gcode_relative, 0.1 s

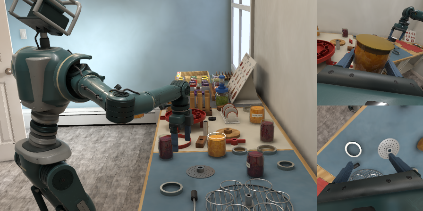R 298 -484 158, 0 0 -100, 93 38 0, 104. L 436 -31 170, 24 -97 -9, -97 -24 0, 80. Base. Camera -621 -1451 699, 62 73 -28, 75 -66 -5

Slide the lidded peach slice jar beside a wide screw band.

T1 G91 G1 X-15.9 Y-4.8 Z-18.8
T2 G91 G1 X9.3 Y-16.3 Z-0.3 A0.0 B0.0 C0.0 S70.3
